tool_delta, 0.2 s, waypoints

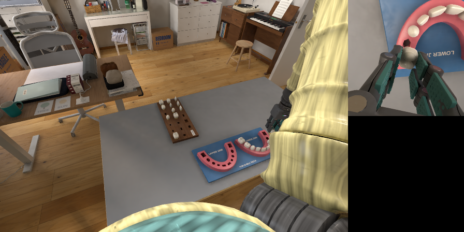R 545 689 600, -1 100 0, -100 -1 3, 23. Base. Head -30 45. Camera 811, 0 71 71, 100 0 0

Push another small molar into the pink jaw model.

R501497506501500500477 B500500500 E499500
